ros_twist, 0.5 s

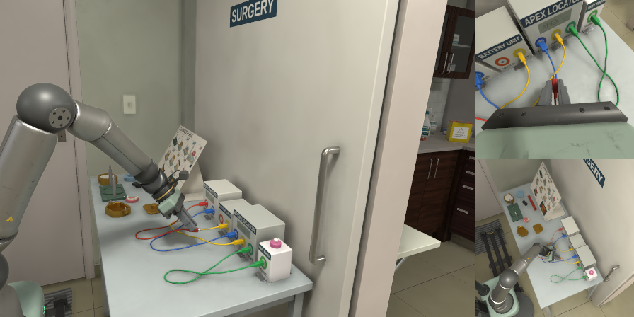R 554 107 86, 57 -29 -77, -45 -89 0, 11. Camera 232 -765 549, 46 85 -25, 88 -46 5

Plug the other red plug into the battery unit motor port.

twist: {linear: {x: 0.117, y: 0.132, z: -0.004}, angular: {x: 0.00, y: 0.01, z: 0.65}}
gripper: {position: 0.000}
